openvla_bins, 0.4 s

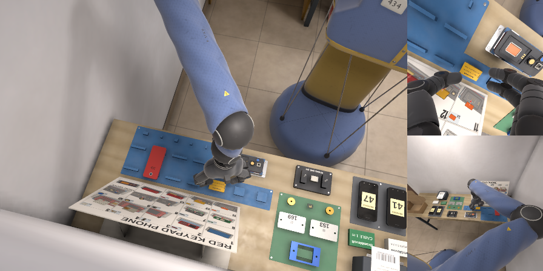R 55 143 980, 0 42 91, 98 -19 9, 50, tips 0 -37 160, 15 35 161, -15 35 161. Base. Camera 1012, -3 -38 -92

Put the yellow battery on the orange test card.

122 139 137 136 164 197 84 128 128 128 128 128 128 128 128 128 128 128 128
